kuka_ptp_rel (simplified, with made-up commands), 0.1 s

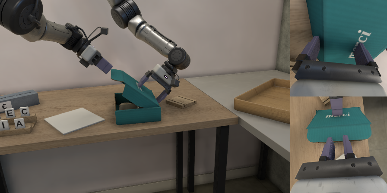R joints -39 3 -58 101 -79 -71 82, 78 19 992, 68 -20 -71, -19 -98 8, 24. L joints 29 -2 -84 52 65 -93 -47, 233 -23 884, -67 18 -72, -69 19 70, 90. Torso joints 652. Base. Camera -139 -894 1181, 35 88 -32, 92 -39 -4

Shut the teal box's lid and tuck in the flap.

R: PTP_REL {A1 -0.07, A2 -0.04, A3 0.19, A4 0.41, A5 0.85, A6 0.38, A7 0.11}
L: GRIP(89.5)
